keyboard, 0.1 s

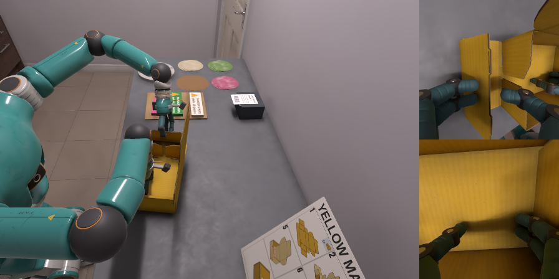R -154 719 497, 1 100 0, -7 0 -100, 73, tips 0 -43 145, 12 47 146, -12 47 146. L -116 677 707, 10 89 -45, -12 -44 -89, 29, tips 0 24 129, 12 -21 131, -12 -23 133. Base. Camera 1537, 5 69 72, 100 -8 0

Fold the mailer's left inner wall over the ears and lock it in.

L> d1 f6 w11 z2
